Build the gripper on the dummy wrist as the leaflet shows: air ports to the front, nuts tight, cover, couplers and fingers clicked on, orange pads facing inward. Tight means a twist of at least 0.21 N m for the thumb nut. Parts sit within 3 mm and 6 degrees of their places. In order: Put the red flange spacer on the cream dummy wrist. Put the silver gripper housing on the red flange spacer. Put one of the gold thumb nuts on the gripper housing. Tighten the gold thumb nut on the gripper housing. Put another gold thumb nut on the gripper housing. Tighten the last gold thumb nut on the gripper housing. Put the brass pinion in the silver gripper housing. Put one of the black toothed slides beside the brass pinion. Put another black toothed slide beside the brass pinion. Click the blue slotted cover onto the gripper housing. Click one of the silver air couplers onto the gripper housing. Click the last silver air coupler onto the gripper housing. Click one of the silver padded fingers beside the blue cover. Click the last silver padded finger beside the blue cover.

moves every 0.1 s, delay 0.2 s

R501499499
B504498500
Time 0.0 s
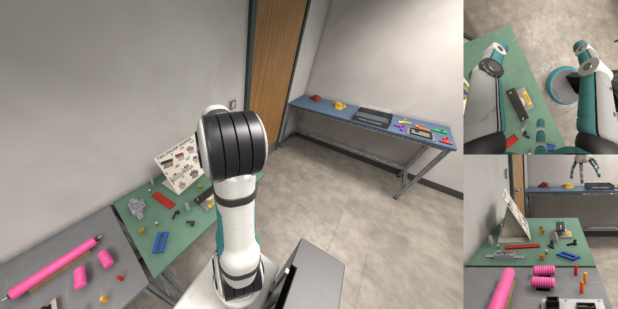C538 R502630396542590510456531416158t500410647i585472647m553573647r447573647l415472647e498534299

B514493500
B524489500
R498502505 B528487500
B522490500
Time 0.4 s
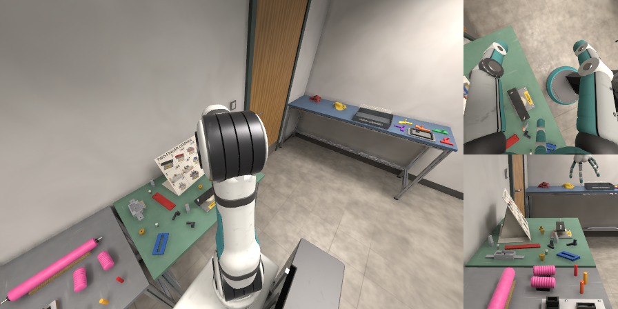C538 R502630397542590511456531416158t500410647i585472647m553573647r447573647l415472647e497534300

B510495500
hold
hold
hold
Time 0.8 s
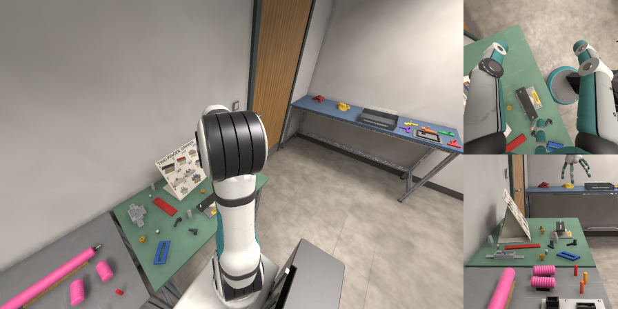C539 R503631396542590510456530416158t500410647i585472647m553573647r447573647l415472647e499534298

hold
hold
hold
hold
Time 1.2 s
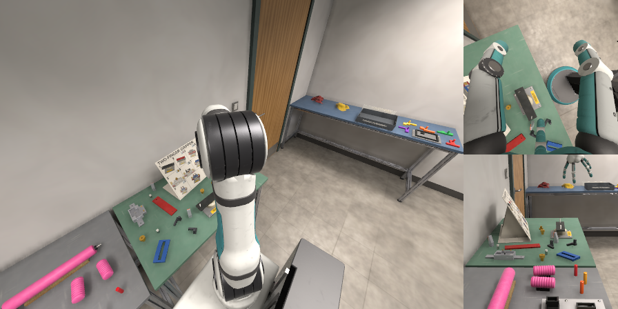C538 R502631396542590510456530416158t500410647i585472647m553573647r447573647l415472647e498534299

hold
Ri502499499l498499499
Ri510497495l490497495
Ri519494489l481494489
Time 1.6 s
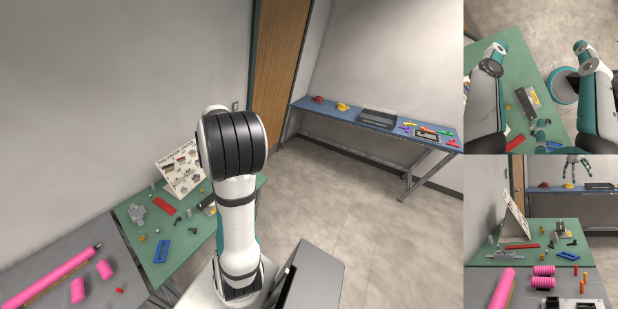C538 R502630396542590510456530416158t500410647i586472647m553573647r447573647l414472647e498534299

Ri518494489l482494489
Ri516495489l484495489
Ri512496491l488496491
hold
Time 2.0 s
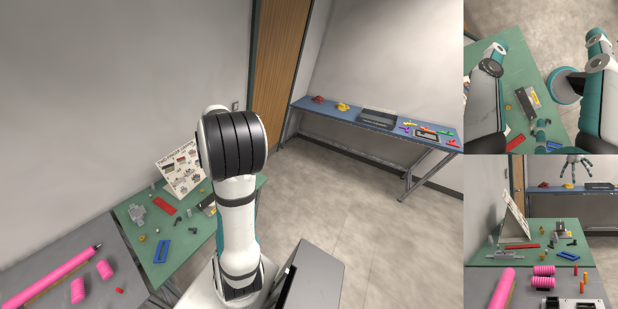C538 R502630396542590510456530416158t500410647i607465634m553573647r447573647l393465634e498534299

hold
R500500500
R496502501501500501500t500504500m498497500r502497500
R491504502501499502500t500507500m496494500r504494500
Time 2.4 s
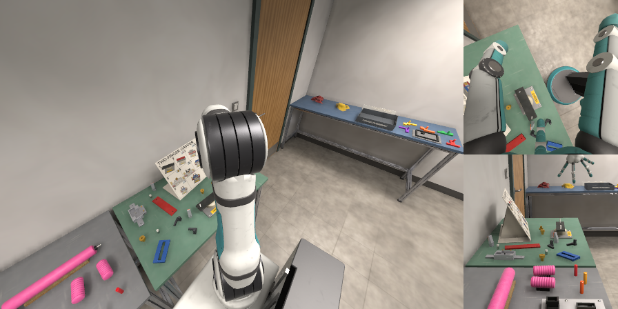C538 R502631396542590510456530416158t500410647i613463629m553573647r447573647l387463629e498534300

R483508505502498504500t500510500m494492500r506492500
R475511507503497506500t500510500m494492500r506492500
R466516509504497507500t500509500m494492500r506492500
R458519509505497509500t500507500m494491500r506491500
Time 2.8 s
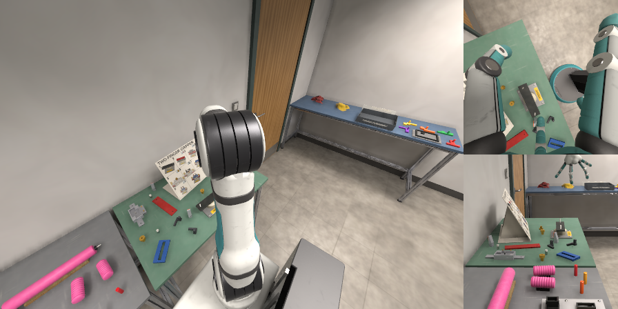C538 R492635399536592515456531415140t500422647i613463629m546563647r454563647l387463629e497534301

R452520509505497511500t500505500m494491500r506491500
R448521507505496512500t500505500m494491500r506491500
R446521506505497512500t500506500m493491500r507491500
R446520503505497512500t500507500m493491500r507491500
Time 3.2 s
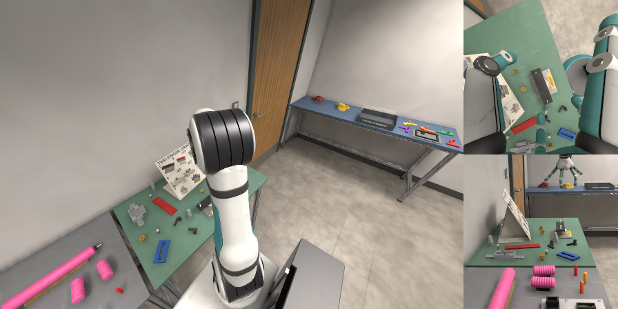C538 R474643403523595522456530416120t500429647i613463629m539554647r461554647l387463629e493536306

R445519501505497513500t500508500m493491500r507491500
R445519498504498514500t500508500m493491500r507491500
R445518496504498514500t500508500m493491500r507491500
R445517495504499513500t500508500m493491500r507491500
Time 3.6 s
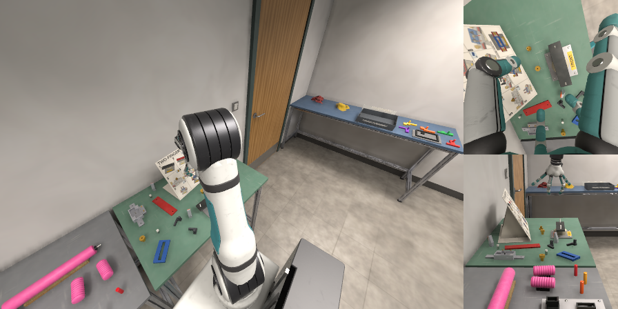C538 R449652404505596529454528416097t500438647i613463629m531543647r469543647l387463629e487538310

R445516492503499513500t500509500m493490500r507490500
R445515490503499514500t500510500m497495500r503495500
R446515487503500515500t500510500m497495500r503495500
R446515485502500514500t500511500
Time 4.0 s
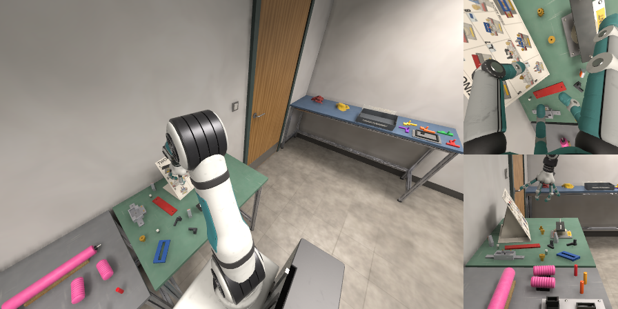C538 R424660401487593533450523416072t500449647i613463629m524533647r476533647l387463629e480541314

R449513484502500513500
R453512483501501513500t500508498i499500501m495493498r505493498l501500501
R462510484501501511500t500502500i500500499m499499500r501499500l500501500
R470507487501501509500t500502499m499499499r501499499l500500499
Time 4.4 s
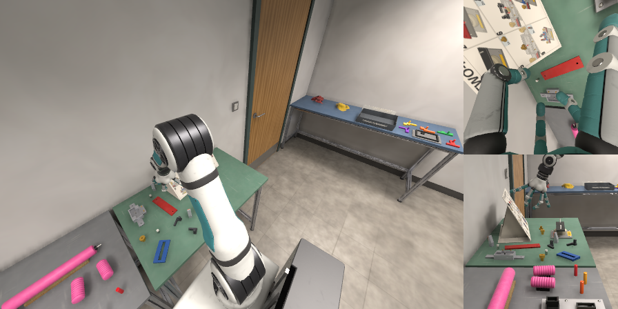C538 R402666395470589536445515418060t500460647i613463629m522530647r478530647l387463629e473544315

R480504490500501507500t500501500m502502500r498502500
R488502494500500504500t500502500i504499497l497499497
R495501497i504499496
Rl496499496
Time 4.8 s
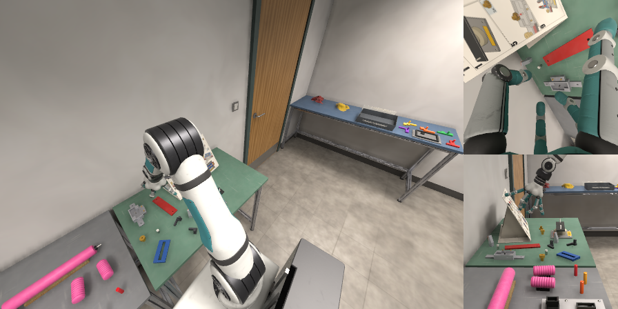C538 R392668391463585537443510418057t500462646i610464632m522529646r478529646l390464632e469546316

R501499499500500501500i501500499l497499497
hold
hold
hold
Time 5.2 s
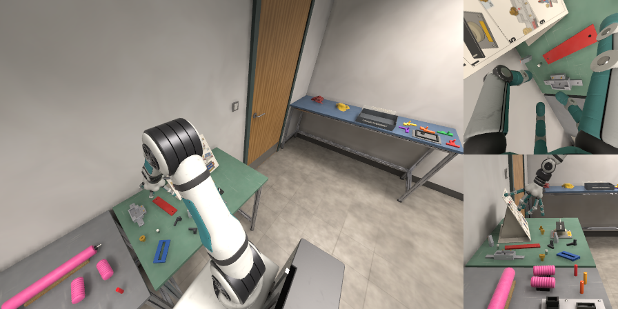C538 R391669390462585537443510418058t500463646i613463629m522530646r478530646l389464631e469546315

hold
R502498500
hold
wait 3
R501503500e500504500
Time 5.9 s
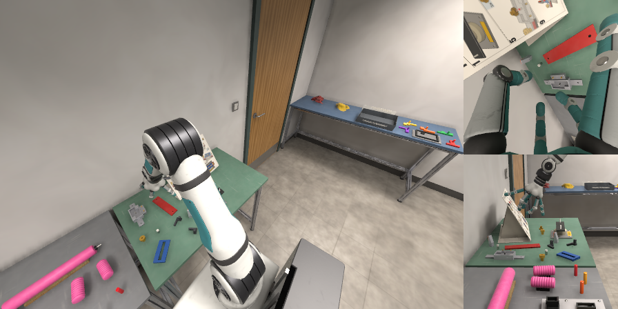C538 R391668390462585537443510418058t500463646i613463629m522530646r478530646l389464631e469546315

R501509500e500511500
R502516500e500518500
R501522500e499522501
R501526500e497524503
R501524500e498522502
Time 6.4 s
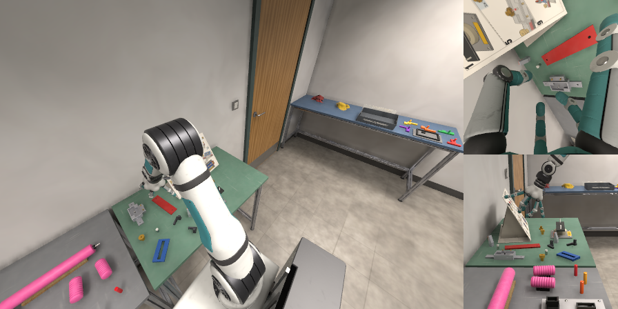C538 R391668390462585537443510418058t500463646i613463629m522530646r478530646l389464631e469547316

R502520500e499521500
R502520500e500521500
R501520500e500521500
R501520500e499521500
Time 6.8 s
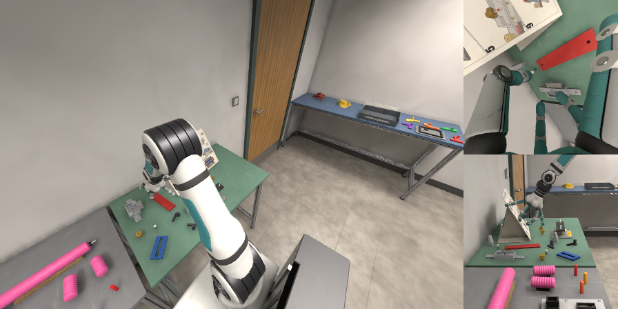C538 R391670390462585537443510418058t500463646i613463629m522530646r478530646l389464631e468548316

R501518500e500520500
R501519499e500520500
R501519500e500520500
R501517500e500520499
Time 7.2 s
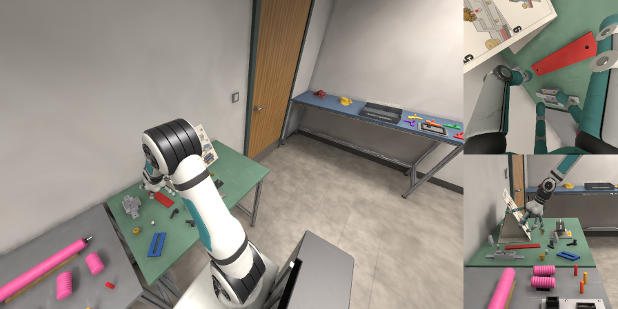C538 R391670391462585537443510418058t500463646i613463629m522530646r478530646l389464631e468548316

R501512500e503518497
R501505500
hold
R501499500
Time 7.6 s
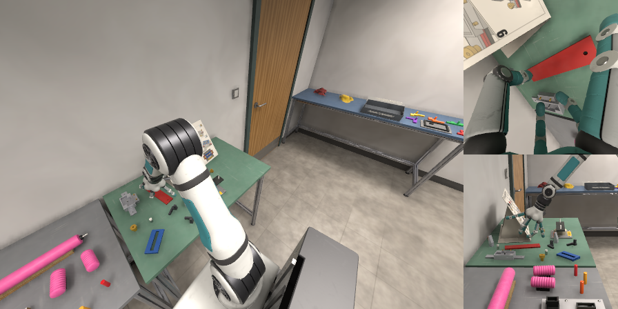C538 R391668390462585537443510418058t500463646i613463629m522530646r478530646l389464631e469546315

hold
hold
hold
hold
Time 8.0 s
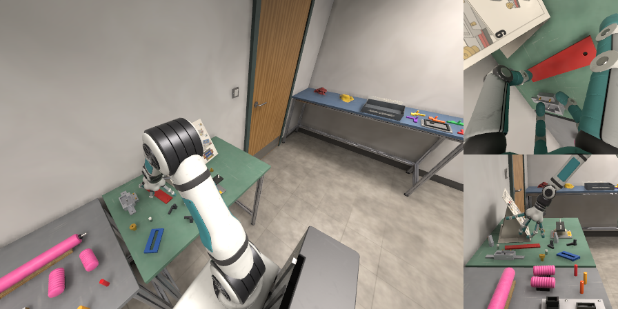C538 R391668390462585537443510418058t500463646i613463629m522530646r478530646l389464631e469546315

hold
R501503501498500497500
R499506502494500494500
R498509503491500490500
R497512504488500487500
R496514505486500486500
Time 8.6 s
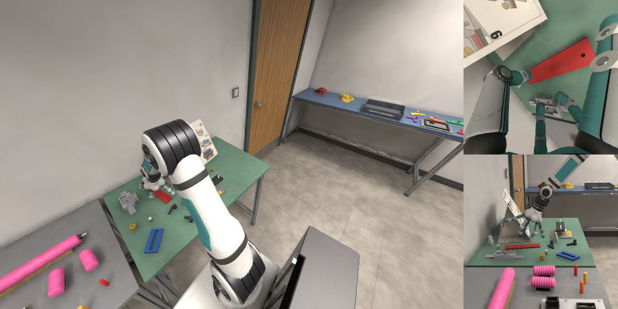C538 R391671391469590530444508417058t500463646i613463629m522530646r478530646l389464631e466549318

R496514505486500486500
R497514504486499486500
R497515504487499486500
R498517503491500490500
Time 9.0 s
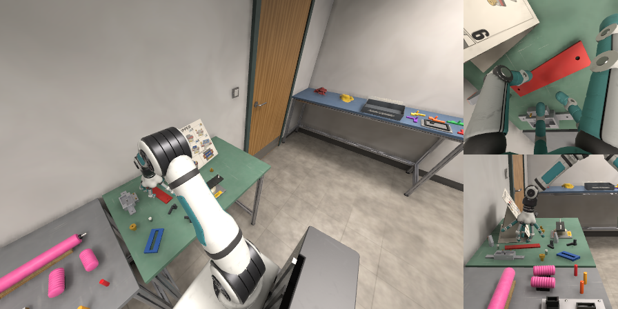C538 R389678392490599510446503416058t500463646i613464629m522530646r478530646l388464630e457560327

R499519501495500495500
R501515500498500498500
R501510500
R501505500
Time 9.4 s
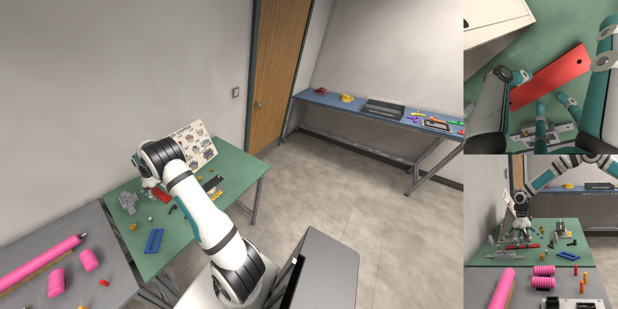C538 R389685393500600500446500416058t500463646i613464629m522530646r478530646l388464630e451569332

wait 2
R501501500r500501501
R501503500m499501501
R501506500
R501499500
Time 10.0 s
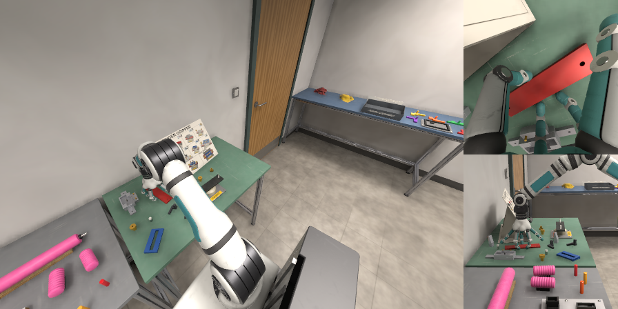C538 R389687393500600500446500416058t500463646i613464629m522529646r478529646l388464630e451570333

hold
hold
hold
hold
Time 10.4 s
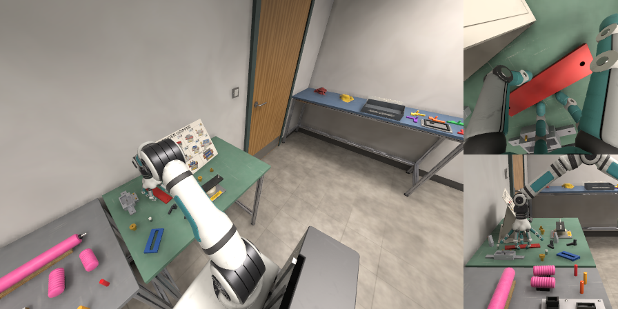C538 R389687393500600500446500416058t500463646i613464629m522530647r478530647l389464631e451570333

hold
Rt500501500m499498500r501498500l499499499
Rt500505500m497495500r503495500
Rt500508500m495492500r505492500
Rm497495500r503496500l499500499
Rt500501499m499499499r501499499
Rt500512494i497501503m493491495r507491495l501501501
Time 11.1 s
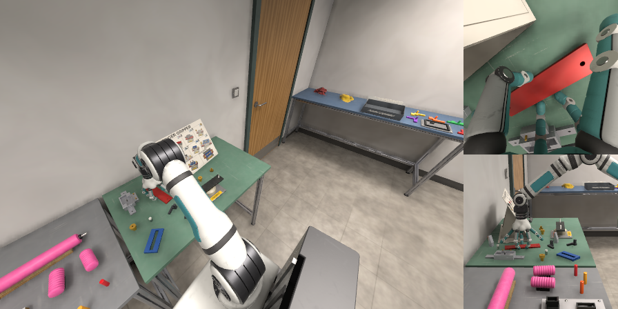C538 R389687393500600500446500416051t500466647i613464629m519527647r481527647l388463630e451570333

R501501500t500523488i494502505m488483490r512483490l503501503
Rt500528484i494502505m485478487r515478487l506502505
R501501499t500527485i494502505m487479488r513479488l507502505
Rt500522489i494502505m492481491r508481491l507502505
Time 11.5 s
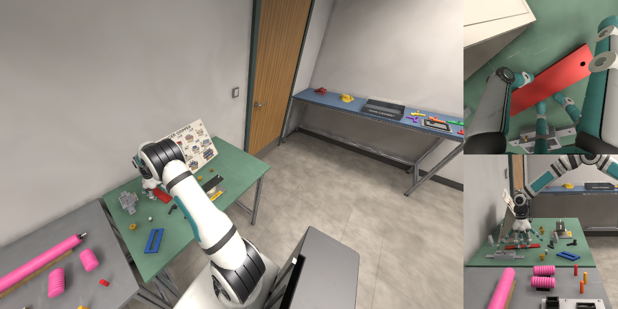C538 R389687393500600500446500416046t500468646i609465632m516526646r484526645l391465633e451570333

R502502500t500520489i494502505m492483491r508483491l506502504
Rt500521489i494502504l506502504
Ri494502504l506502504
Ri493502504l507502504
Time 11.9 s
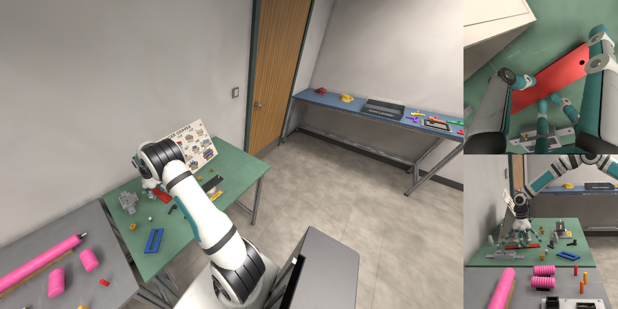C538 R388686393500600501446501416037t500473644i603467638m512523644r487523644l399467639e451570333

R502501499i493502504l506502503
hold
Ri495502503l504502502
hold
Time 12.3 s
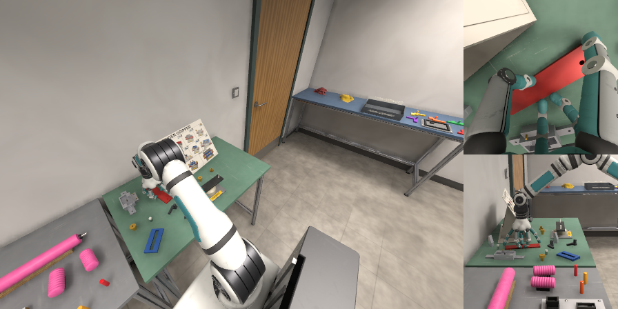C538 R388686393500600501446501416037t500473644i595469642m512523644r488523644l407470643e451570333

hold
R501496500
R502494500
R501491500
R501489500
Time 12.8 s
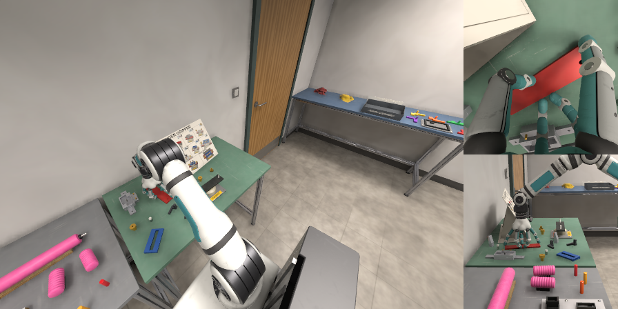C538 R389685393500600500446501416036t500472644i592470644m511523644r489523644l408471644e451569332

R501489500
R502489499
R503486498
R505482495500499500500
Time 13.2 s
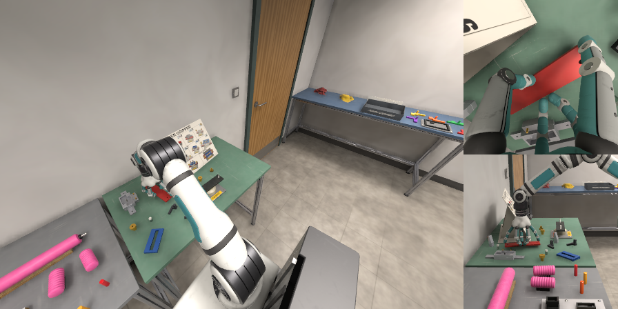C538 R389681393500600500446500416035t500472645i592470644m510522644r490522644l409471644e452567331

R512477485500498500500
R519472475500497500500
R526468470500497500500
R529469471499499500500
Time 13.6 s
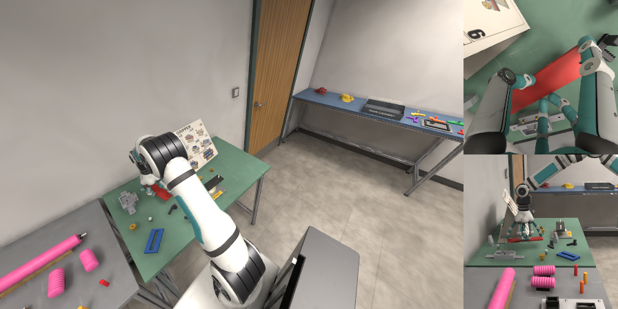C539 R394672387500600501448500414035t500472645i592470644m510522644r490522644l409471644e458558325

R531475477499506500500
R532482486499513499500
R530488494499517499500
R527491498500518499500
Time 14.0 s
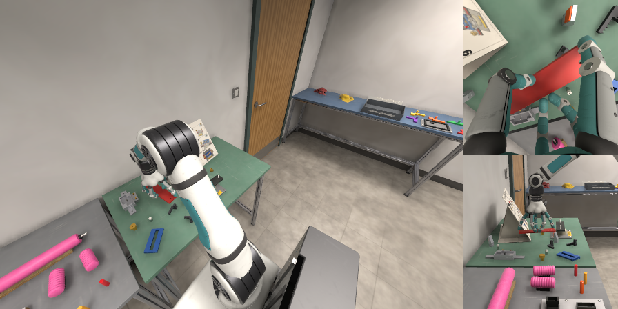C538 R406662377500600500442500419035t500472645i592470644m510522644r490522644l409471644e468546316

R525493499500518500500
R525494499500518500500
R526494501500518500500
R527493502500517500500
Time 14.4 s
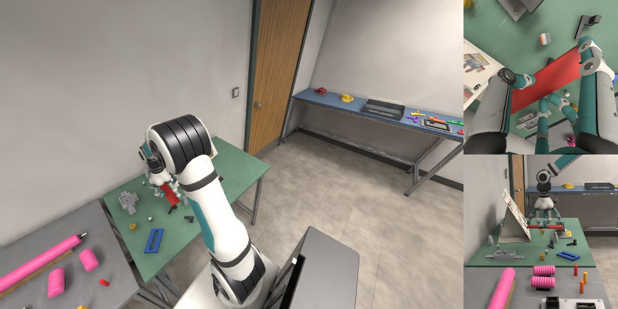C538 R417659376500600500422500438036t500472645i592470644m510522644r490522644l409471644e475542313

R527493503499517499500
R528494505499518499500
R529494507500518500500
R529494507500517500500
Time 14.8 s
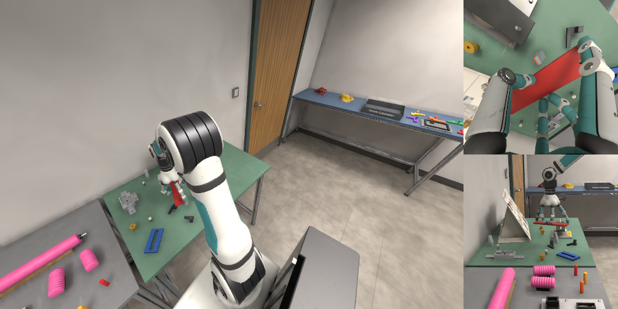C538 R428657378500600499408500461036t500471645i592470644m510522644r490522644l409471644e481539310

R529494508500517499500
R528495509500518499500
R525496510500518500500
R523496510500517500500
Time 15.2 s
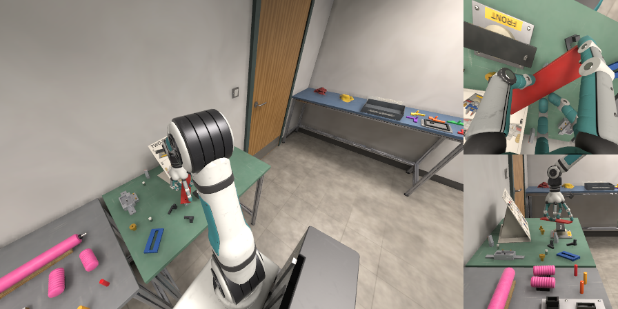C538 R440655382500600499401500487036t500471645i592470644m510522644r490522644l409471644e486538309

R521497510500517500500
R520498511500517499500
R519498511501518499500
R517498511501518500500
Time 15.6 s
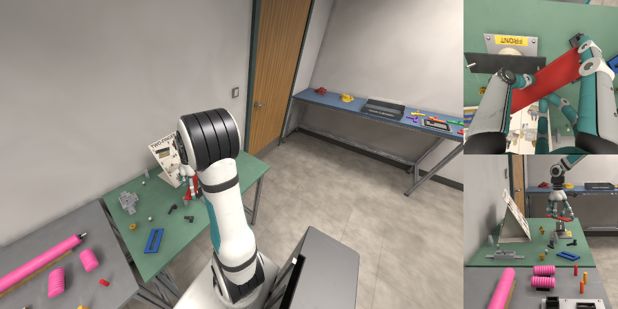C538 R449654386500600499401500513036t500471645i592470644m510522644r490522644l409471644e489538310

R516498511500517500500
R517498512500517500500
R517498512500518499500
R517498511500518499500
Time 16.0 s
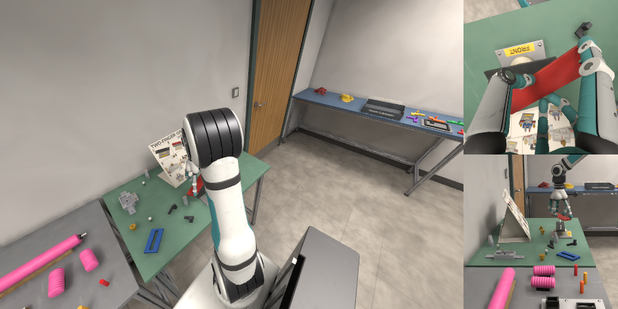C538 R456654391500600500408500539036t500471645i592470644m510522644r490522644l409471644e490538312

R516499511501517500500
R516500510501516500500
R512504508500513500500
R509509505500509500500
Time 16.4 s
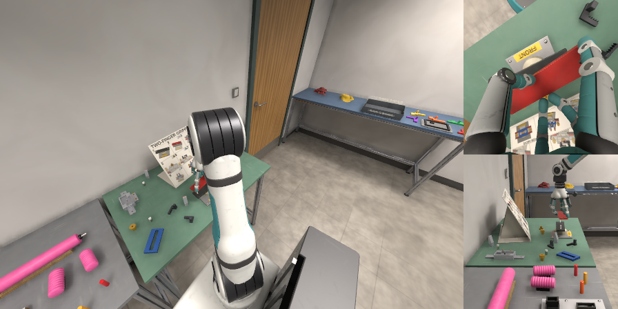C538 R463654396500600500421500561036t500471645i592470644m510522644r490522644l409471644e491539314

R505513502500505500500
R502513500
R500507499
hold
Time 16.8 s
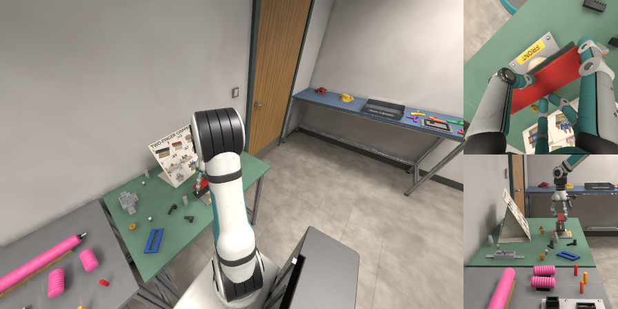C538 R465659398500600499427501568036t500471645i592470644m510522644r490522644l409471644e491540318

R501498499
hold
hold
hold
hold
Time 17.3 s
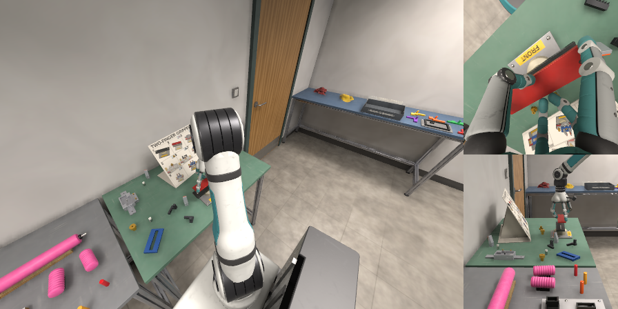C538 R465660398500600500427500568036t500471645i592470644m510522644r490522644l409471644e491540318

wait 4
R500499499
hold
hold
hold
R501500499
R500502499
R499503499
R499504499500500499500
R500504500
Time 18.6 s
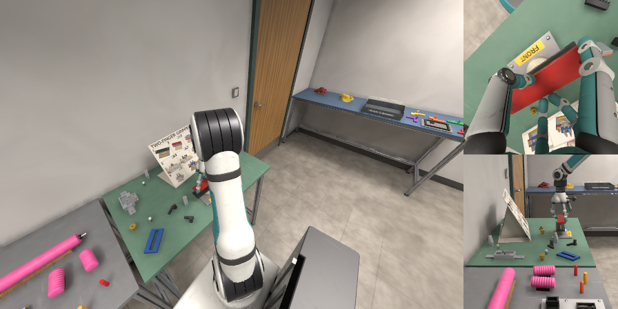C538 R465661398500600500427500568036t500471645i592470644m510522644r490522644l409471644e491541319

R500504500
R501504499
R501504499
R501504499
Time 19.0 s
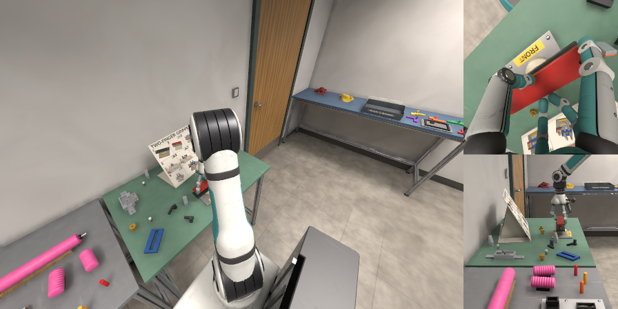C538 R465664398501600499427501568036t500471645i592470644m510522644r490522644l409471644e490541320

R501499499
hold
hold
hold
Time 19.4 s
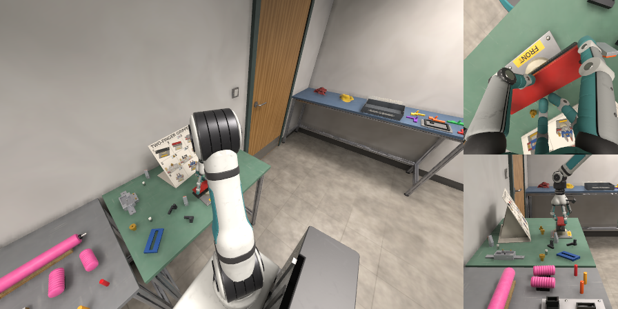C538 R465664398501600499427501568036t500471645i592470644m510522643r490522643l409471644e490541320

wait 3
R501501500
R501504500
R501506500
R501499500
hold
hold
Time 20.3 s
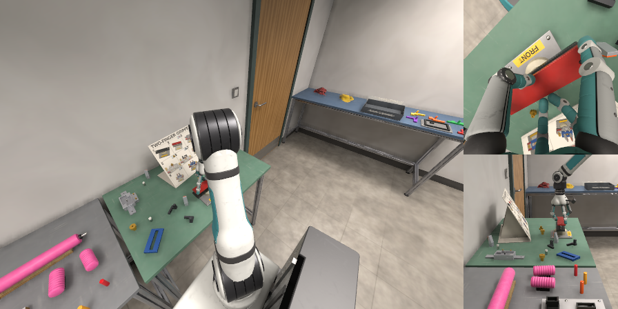C538 R465664398501600500427501568035t500471645i592470644m509522643r491522643l409471644e490542321

hold
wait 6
R500499499500501500500
R501501499499501499500
R501503499
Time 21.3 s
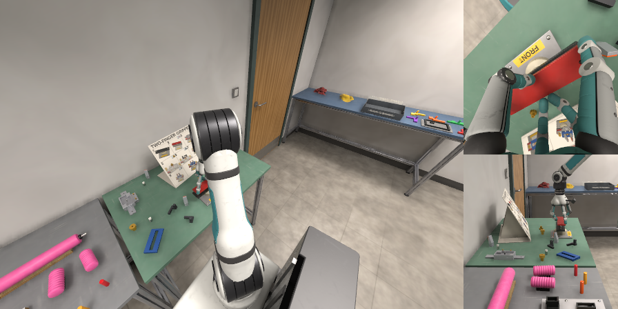C538 R465664398501600499427501568035t500471645i592470644m509522643r491522643l409471644e490542320

R501499499500500500500
hold
hold
hold
